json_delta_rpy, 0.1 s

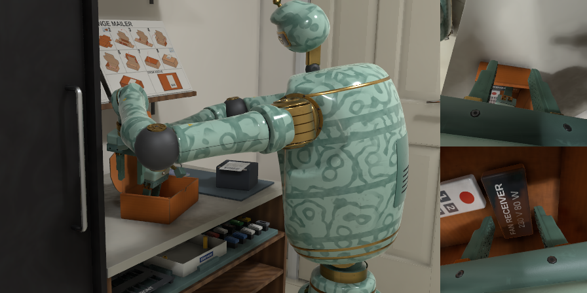R 571 53 28, 21 2 -98, -9 100 0, 55. L 520 231 161, 12 -18 -98, 99 10 10, 44. Base. Camera -241 1448 544, 38 -90 -21, -92 -39 1

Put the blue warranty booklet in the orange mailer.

{"right": {"position": {"x": -0.4, "y": -0.3, "z": 19.5}}}
